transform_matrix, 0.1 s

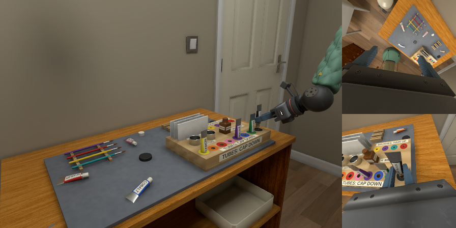R 392 -588 107, 83 -23 -51, -27 -96 0, 22. L 840 -36 625, 0 0 -100, 0 -100 0, 110. Camera 327 302 403, 44 -84 -31, -89 -45 -3
right matrix: 0.493 -0.272 0.827 0.392 -0.143 -0.962 -0.231 -0.588 0.858 -0.005 -0.513 0.107; gripper: 0.022
left matrix: 1.000 0.000 -0.002 0.840 0.000 -1.000 0.002 -0.036 -0.002 -0.002 -1.000 0.625; gripper: 0.110

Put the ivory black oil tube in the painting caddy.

right matrix: 0.493 -0.272 0.827 0.392 -0.144 -0.962 -0.231 -0.588 0.858 -0.005 -0.513 0.101; gripper: 0.020
left matrix: 1.000 0.000 -0.002 0.840 0.000 -1.000 0.002 -0.036 -0.002 -0.002 -1.000 0.624
